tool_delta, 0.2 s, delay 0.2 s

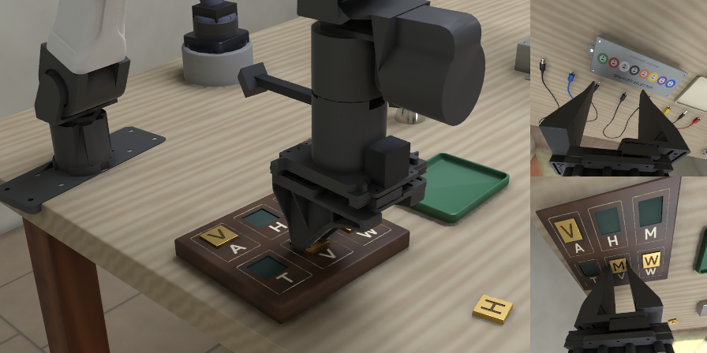R 26 360 577, 0 100 0, 74 0 67, 24. L 417 262 1049, -1 100 -1, 58 1 82, 75. Camera 390, -2 47 88, 100 3 0

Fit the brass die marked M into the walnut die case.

R500501494500500500496 L500500500
